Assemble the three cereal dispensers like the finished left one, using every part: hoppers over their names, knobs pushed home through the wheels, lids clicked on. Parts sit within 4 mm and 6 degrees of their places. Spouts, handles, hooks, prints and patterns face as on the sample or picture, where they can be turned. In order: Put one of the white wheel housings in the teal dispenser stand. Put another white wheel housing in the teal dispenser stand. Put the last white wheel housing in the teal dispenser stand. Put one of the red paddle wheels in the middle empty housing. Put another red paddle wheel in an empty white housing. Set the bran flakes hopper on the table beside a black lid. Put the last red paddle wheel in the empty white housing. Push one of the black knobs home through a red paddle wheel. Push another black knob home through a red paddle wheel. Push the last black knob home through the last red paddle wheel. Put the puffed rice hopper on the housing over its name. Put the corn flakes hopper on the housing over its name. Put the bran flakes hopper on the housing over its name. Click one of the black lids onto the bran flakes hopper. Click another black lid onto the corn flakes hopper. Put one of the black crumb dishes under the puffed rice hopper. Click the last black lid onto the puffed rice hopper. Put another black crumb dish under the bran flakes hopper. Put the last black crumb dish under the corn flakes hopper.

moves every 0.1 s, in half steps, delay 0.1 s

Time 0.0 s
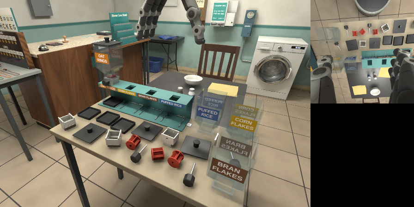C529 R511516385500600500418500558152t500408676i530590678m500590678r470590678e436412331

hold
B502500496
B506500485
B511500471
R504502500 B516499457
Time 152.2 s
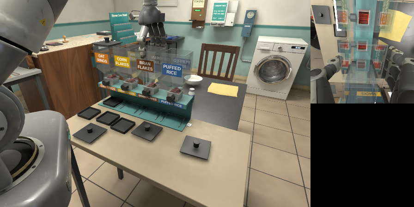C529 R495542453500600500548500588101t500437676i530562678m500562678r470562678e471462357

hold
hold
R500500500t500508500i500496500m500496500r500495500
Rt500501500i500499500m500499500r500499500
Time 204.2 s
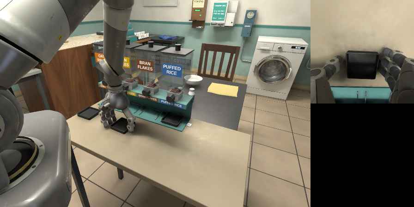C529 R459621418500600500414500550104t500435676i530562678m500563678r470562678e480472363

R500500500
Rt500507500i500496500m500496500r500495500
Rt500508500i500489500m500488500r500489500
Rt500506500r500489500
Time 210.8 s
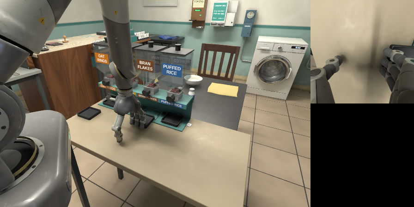C529 R471620408500600500549500587103t500435676i530563678m500562678r470562679e472464360

R522498541
R522498541
R522498541
R520498537
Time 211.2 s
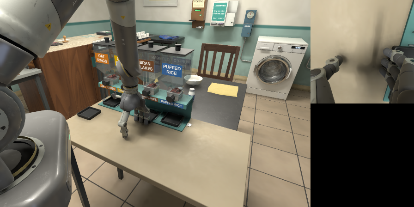C529 R476620416500600499548500588103t500435676i530563678m500562678r470562679e474468363

R516500528
R511500519
R507500510e510506498
hold
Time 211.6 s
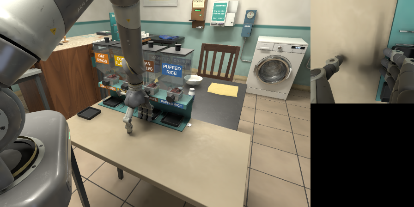C529 R480620423500600499548501588103t500435676i530563678m500562678r470562679e476471365

hold
Rr500502499
R497498499
R492488486500498500500
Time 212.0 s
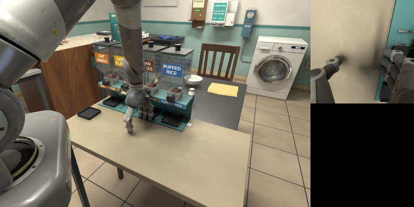C529 R480620423500600500548500588103t500435676i530562678m500562678r470562678e477472364

R484478472500492500500
R466472462500476500500
R447470464500458500500
R430476489500448500500
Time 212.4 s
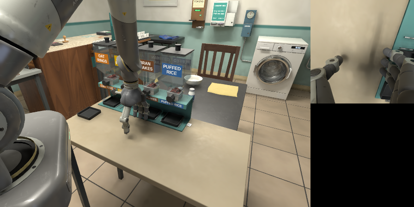C529 R474615417500600500536500593103t500435676i530562678m500562678r470563678e475467360

R418484518498444501500
R411492536498444501500
R408492544500444500500
R406492545500444500500
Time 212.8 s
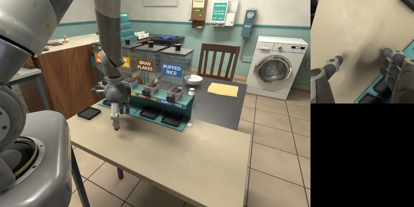C529 R456612422500600500493500600103t500435676i530562678m500562678r470563678e470464361

R407492547500444500500
R407492547500444500500
R407492547501446502500
R409492546501446502500
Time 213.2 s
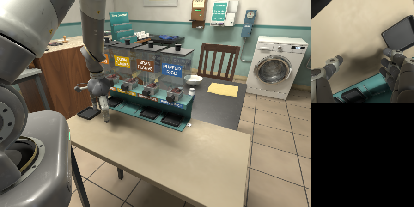C529 R435610432500600500451500587103t500435676i530562678m500562678r470563678e463469369

R411494545500444500500
R412496544500446500500
R421500538500450500500
R443506529501462502500
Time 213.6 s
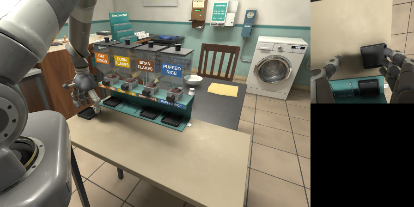C529 R415609443500600499420501560103t500435676i530562678m500562678r470563678e457476378

R464512518503474501500
R483508507503486501500
R496502502
hold
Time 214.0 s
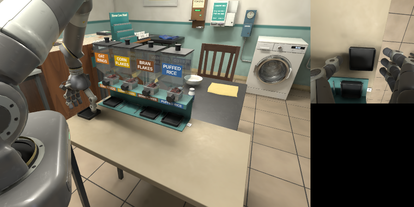C529 R408611446500600500411500545103t500435676i530562678m500562678r470563678e453480382

R502500499500502500500
R500502500
R499512498
R501524497
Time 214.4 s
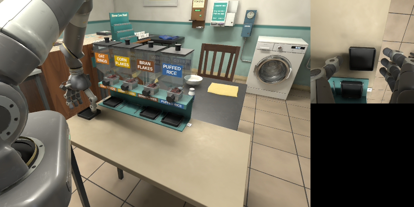C529 R408611446500600500411500546103t500435676i530562678m500562678r470563678e453481382

R499534498
R500536500
R500534500
R500526500
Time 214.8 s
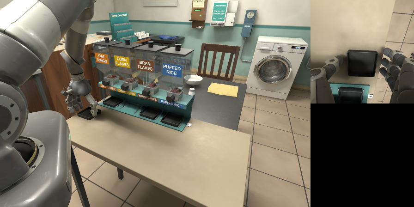C529 R408619446500600500411500546103t500435676i530562678m500562678r470563678e452484385

R499516498
hold
hold
Rt500505500i500496500m500496500r500495501
Rt500512500i500489500m500489500r500488501
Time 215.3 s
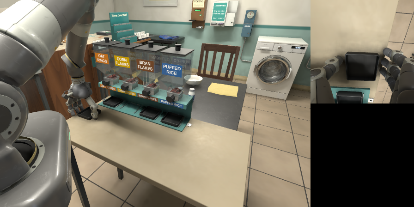C529 R408622446500600500411500546103t500435676i530562678m500562678r470563678e452487386

Rt500508500i500497500m500497500r500495500
Rt500518499i500492500m500492500r500491500
Rt500529496i500487499m500487499r500486499
Rt500531495i500484499m500484499r500483499
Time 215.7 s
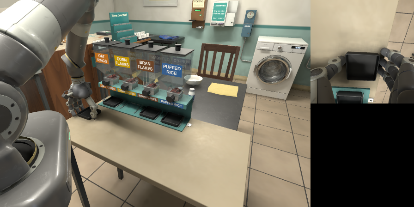C529 R408622446500600500411500546088t500445676i530556678m500556678r470556678e452487386

Rt500530495i500485499m500478498r500478498
Rt500525496i500492500m500481499r500481499
Rt500519498i500501500m500485499r500484499
Rt500512499i500507500m500488499r500488499
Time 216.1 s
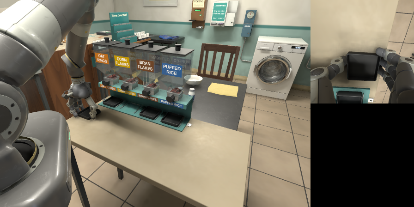C529 R408622446500600500411500546084t500449676i530543678m500556678r470556678e452487386

Rt500508499i500509500m500490499r500490499
R502496499t500504500i500509501m500492500r500492500
R502480499t500503500i500508500m500493500r500493500e508492494
R506464498i500504500
R533462490502500499500t500507500i500499500m500491500r500491500
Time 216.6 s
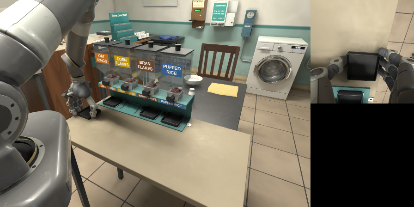C529 R408620446500600500411500546086t500447676i530551678m500556678r470555678e452486385

R564470481504502498500t500511499i500494500m500490500r500490500
R587484474504502498500t500515499i500492500m500489500r500488500
R597496472504502498500
R598504475503502497500i500497499r500490499
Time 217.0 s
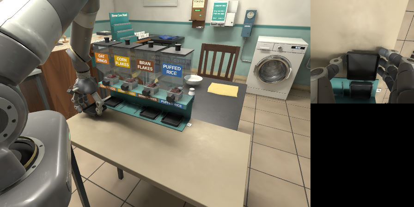C529 R421614442501600503411500546085t500446676i530549678m500554678r470554678e459478378

R597506478503502497500t500513499i500499500m500491500
R594510490504502498500t500512499r500491500
R587514504504502498500i500501500m500492499
R563516519503502497500t500511500r500492500
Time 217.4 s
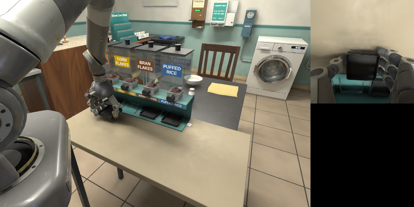C529 R442615438502600506412499548085t500446676i530548678m500554678r470554678e469475372

R536512524t500511499
R513506516i500499500m500492500
hold
R500500500
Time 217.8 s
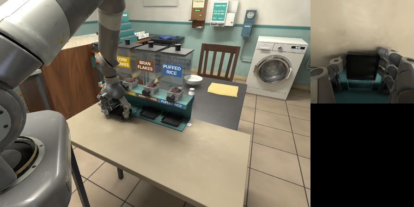C529 R452618441504600507412500548085t500446676i530549678m500554678r470554678e473478372

hold
hold
R505504502502498499500
R509508507503496497500t500510499
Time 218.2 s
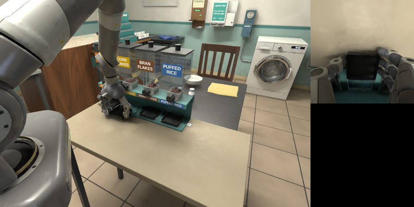C529 R452618442504600507412500548085t500446676i530549678m500555678r470554678e473478372

R510514509
R505514507
R502508504
hold
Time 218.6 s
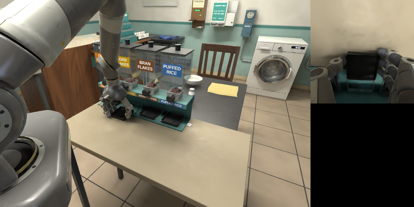C529 R454621443505600508412501547085t500446676i530548678m500554678r470554678e473480374

hold
Rt500508500i500501500m500494500r500494500
Rt500503500i500501500m500498500r500498500
Rt500499500m500501500r500501500
Rt500498500i500502500m500502500r500502500
Rt500497500i500504500m500503500r500503500
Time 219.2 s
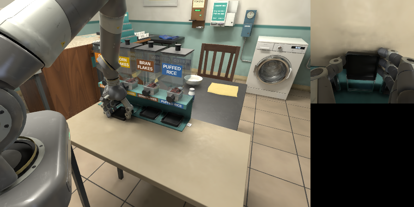C529 R454621443505600508412501547087t500445676i530549678m500555678r470555678e473480374

Rt500496500i500505500m500504500r500504500
Rt500493500i500512500m500506500r500505500
Rt500495500i500513500m500503500r500503500
Ri500512500m500501500
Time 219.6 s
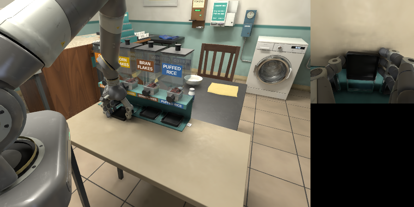C529 R454621443505600508412501547095t500441676i530554678m500559678r470559679e473480374

Ri500508500m500499500
R500498500t500497500i500507500m500502500r500503500
R500482500
R499466498500502500500i500499500
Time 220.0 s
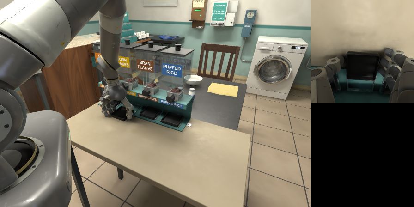C529 R454621443505600508412501547099t500438676i530566678m500561678r470560679e473480374

R495464489499520503500i500495500
R491474478500542504500e496476485
R486486473500556504500
R483496470499562507500
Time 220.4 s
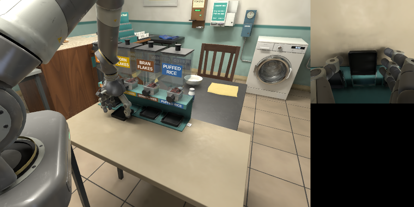C529 R453614441505600507420499560103t500436676i530564678m500562678r470562679e472474370

R482502469499562507500
R485502470498562505500
R485500470498564505500
R482500469498564505500
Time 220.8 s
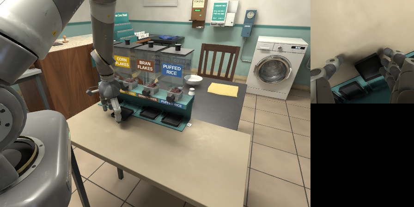C529 R449614434503600505458497591103t500436676i530563678m500562678r470562679e467470369

R482500469498564505500
R484500468497564503500
R485500470497562503500
R485504470497560503500
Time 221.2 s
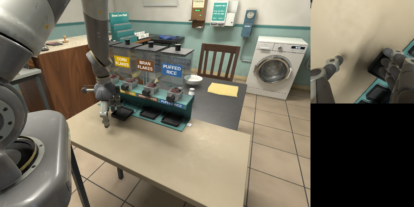C529 R445614427502600502507498600103t500436676i530563678m500562678r470562679e462466368

R484514474499552503500
R490526482498542501500
R500530500498522501500
R509526516
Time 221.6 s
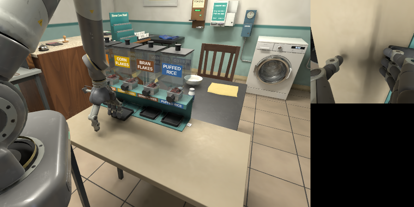C529 R442617422500600501546499589103t500436676i530563678m500562678r470562679e457465369

R516514528500500500500
R521502539
R523498543
R523498543
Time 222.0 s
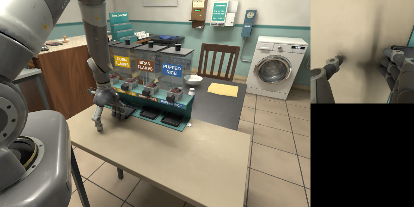C529 R445620428500600500548500588103t500436676i530563678m500562678r470562679e458470373

R521498539
R520498537
R517498530
R511500519
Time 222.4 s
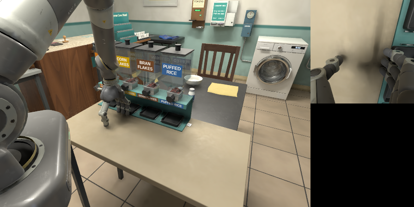C529 R450620436500600500548500588103t500436676i530563678m500562678r470562679e461474375

R505500511
hold
Rr500500499
hold
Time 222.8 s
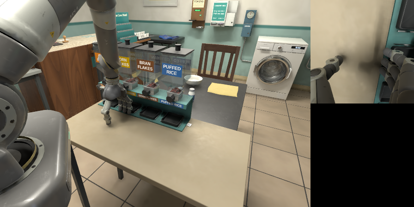C529 R451620439500600500548500588103t500436676i530562678m500562678r470562678e462476376

R499498498
R495488489
R488478477t500496500i500504500m500504500r500504500
R484466468t500487500i500513500m500513500r500513500
R480460463t500479500i500520500m500520500r500515501e497462467
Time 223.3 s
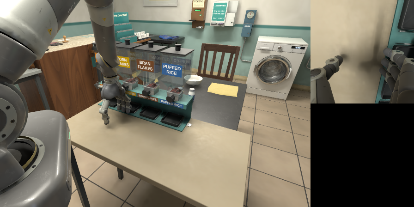C529 R450617436500600500548499588107t500434676i530564678m500564678r470564678e461473374

R479458461t500476500i500524500m500524500r500520501
R481458460
R480458463r500509500
R480458463t500496499r500506499
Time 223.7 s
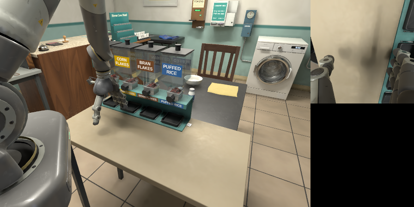C529 R445607427500600501548499588152t500410676i530590678m500590678r470586679e459463366

R482458462
R480456463
R481456465
R481456467
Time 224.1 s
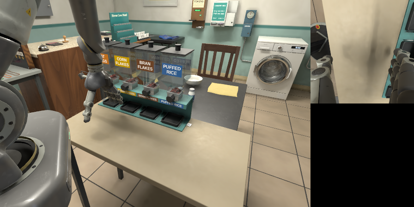C529 R441597419500600501548499588152t500407676i530591678m500591678r470590678e456455357

R484454468
R484454468
R486468471
R489486479
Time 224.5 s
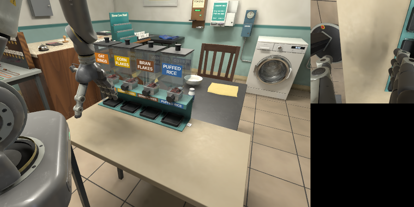C529 R437588412500600501548499588152t500407675i530591678m500591678r470591678e452447346

R493496490
hold
hold
hold
R519498498502500499500
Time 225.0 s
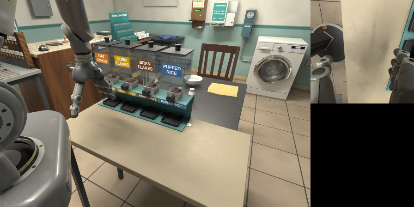C529 R435587410500600500548499588152t500407675i530591678m500591678r470591678e451446343

R538496497506500498500
R559496496509500496500
R575494496510500493500
R584492497512500493500
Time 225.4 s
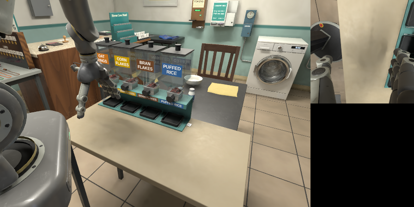C529 R443586410502600504548495588152t500407675i530591678m500591678r470591678e452445340

R584494497512500493500
R584494497512500493500
R583494495512500493500
R582492498512500493500
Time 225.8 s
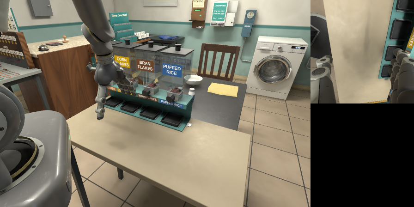C529 R462585409507599513547485587152t500407675i530591678m500591678r470591678e454443334

R579494501512500493500
R564498512509502496500
R545502524506502498500
R530502529
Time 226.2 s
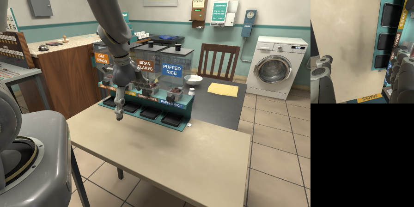C529 R479584410511597522547476585152t500407675i530591678m500591678r470591678e457442331

R516502526
R508500514
hold
hold
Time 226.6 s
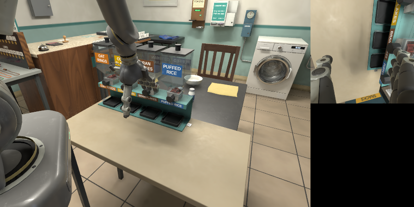C529 R483584415512597522547475585152t500407675i530591678m500591678r470591678e460444334

hold
R502504506
R504506509
R503508507
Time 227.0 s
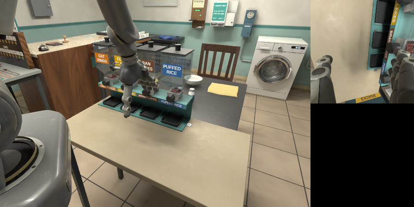C529 R484584415512597522547475585152t500407675i530591678m500591678r470591678e460445335

R502508504502498499500
hold
R500502500500500500500
hold
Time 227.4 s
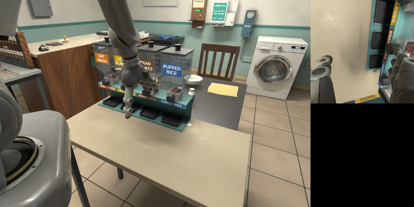C529 R484586417512597523546474585152t500407675i530591678m500591678r470591678e461445336

R502500499
R501500497
R501500497
R502500499
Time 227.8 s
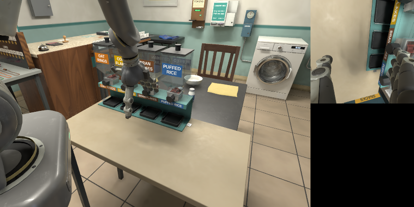C529 R484586416512597523546474585152t500407675i530591678m500591678r470591678e461446336

hold
hold
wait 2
R501498497
R497492488
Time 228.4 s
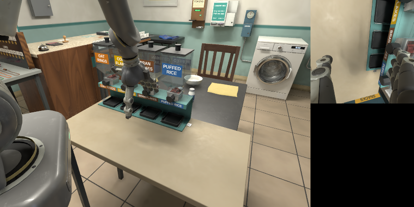C529 R485586416512597523546474585152t500407675i530591678m500591678r470591678e462446336

R489484479
R477480457
R469482439
R464482433
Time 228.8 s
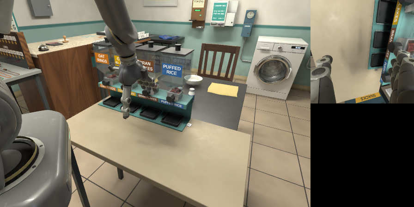C529 R482583411512597523546474585152t500407675i530591678m500591678r470591678e458443331

R464482433
R469486444
R477490457
R489494479
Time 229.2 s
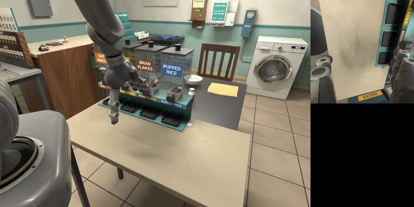C529 R474579397513596523546473585152t500407675i530591678m500591678r470591678e447437319

R498498494
hold
hold
hold
